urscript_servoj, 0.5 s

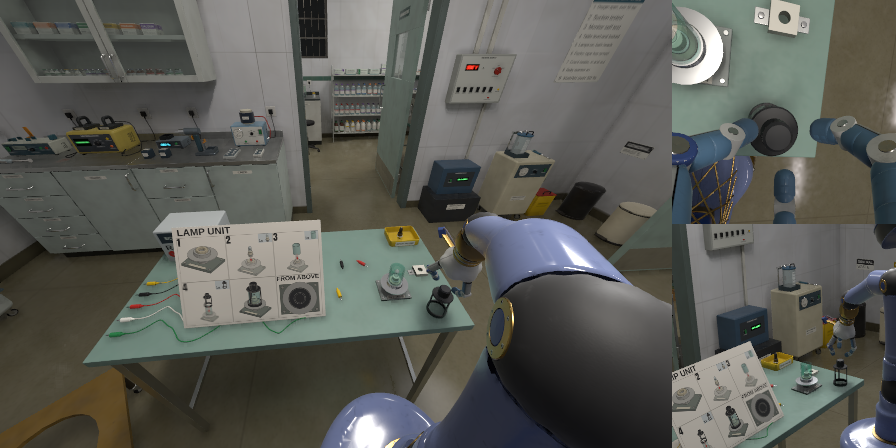R joints 60 -3 33 120 3 41 79, 435 -181 971, 33 -15 -93, -32 -95 5, 46, tips 0 -31 147, 27 16 147, -26 16 147. Torso joints 426. Camera 27 148 1467, 81 -2 -59, -3 -100 0
servoj([1.0457, -0.0501, 0.5764, 2.0994, 0.0555, 0.7148, 1.3839])
rq_move(172)
set_thumb([0.000, -0.031, 0.147])
set_index([0.027, 0.016, 0.147])
set_middle([-0.026, 0.016, 0.147])
set_torso([0.426])

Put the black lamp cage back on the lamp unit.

servoj([1.0493, -0.0553, 0.5662, 2.1191, 0.0599, 0.6890, 1.3580])
rq_move(170)
set_middle([-0.027, 0.016, 0.147])
